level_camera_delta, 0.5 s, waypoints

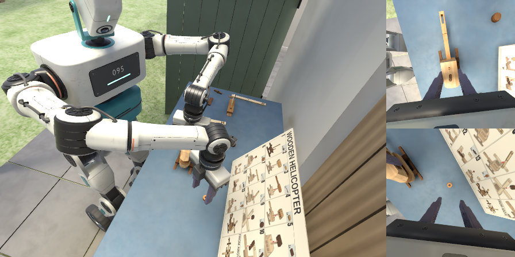R 97 625 350, 0 100 0, 57 0 -82, 57. L 49 652 561, 0 100 0, 97 0 -26, 43. Base. Camera 733, 7 69 72, 99 -11 0

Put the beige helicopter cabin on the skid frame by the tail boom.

R500500500500500500500 L500511500500500500490
